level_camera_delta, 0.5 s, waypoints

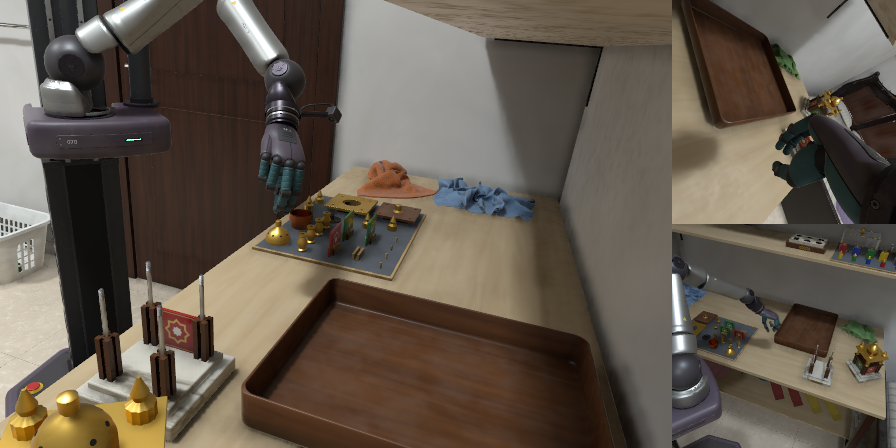R -77 288 811, -18 98 -11, 31 -5 -95, 16, tips 15 31 124, 24 62 125, 6 63 126, -10 40 66, -21 39 59. Camera 472, 3 37 93, 100 -8 0

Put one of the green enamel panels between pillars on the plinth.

R623540677505431501501t500500500i500500500m500501500r500500500l500500500
